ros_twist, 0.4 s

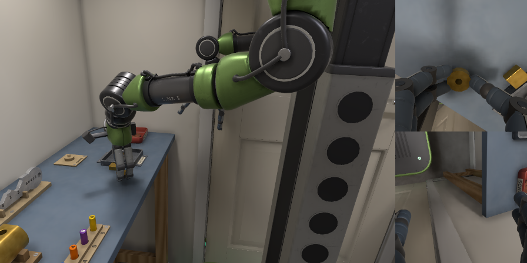R 201 -222 112, 35 0 -94, 94 0 35, 126, tips 0 -75 146, 12 74 147, -12 74 147. L 385 52 34, 0 0 -100, 58 -82 0, 20, tips 0 18 144, 12 -19 146, -12 -19 146. Base. Camera 139 626 385, 8 -93 -36, -99 -10 4

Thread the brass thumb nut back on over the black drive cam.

right_twist: {linear: {x: 0.000, y: 0.000, z: 0.000}, angular: {x: 0.00, y: 0.00, z: 0.00}}
right_gripper: {position: 0.126}
right_thumb: {thumb_x: 0.000, thumb_y: 0.000, thumb_z: 0.000}
right_index: {index_x: 0.000, index_y: 0.000, index_z: 0.000}
right_middle: {middle_x: 0.000, middle_y: 0.000, middle_z: 0.000}
left_twist: {linear: {x: 0.055, y: -0.143, z: 0.103}, angular: {x: 0.00, y: 0.00, z: 0.04}}
left_gripper: {position: 0.005}
left_thumb: {thumb_x: 0.000, thumb_y: 0.000, thumb_z: 0.000}
left_index: {index_x: 0.000, index_y: 0.000, index_z: 0.000}
left_middle: {middle_x: 0.000, middle_y: 0.000, middle_z: 0.000}
cmd_vel: {linear: {x: 0.000, y: 0.000}, angular: {z: 0.000}}
